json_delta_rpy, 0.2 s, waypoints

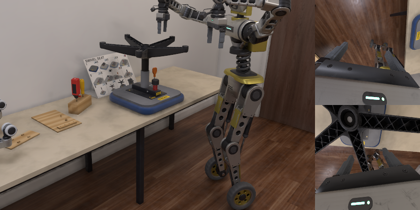R 422 -333 1161, 1 0 -100, -65 -76 0, 85. L 388 382 1222, 0 0 -100, 0 -100 0, 110. Base. Camera 1103 1780 1528, -28 -88 -38, -96 29 2

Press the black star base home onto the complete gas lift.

{"right": {"position": {"x": -18.5, "y": 5.4, "z": 5.3}, "rotation": {"roll": 0.2, "pitch": 0.5, "yaw": 0.0}}, "left": {"position": {"x": 0.1, "y": -0.1, "z": 0.0}}}
